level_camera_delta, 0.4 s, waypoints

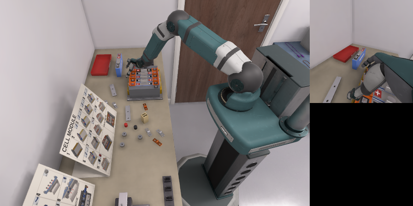R -195 793 1016, -58 81 -5, -9 0 100, 57, tips 15 -3 124, 15 96 125, 6 43 74. Base. Camera 936, -1 74 67, 100 1 0

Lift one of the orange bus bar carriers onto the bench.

R524510528500505499499t501500500i500500500m499500500 B500500500
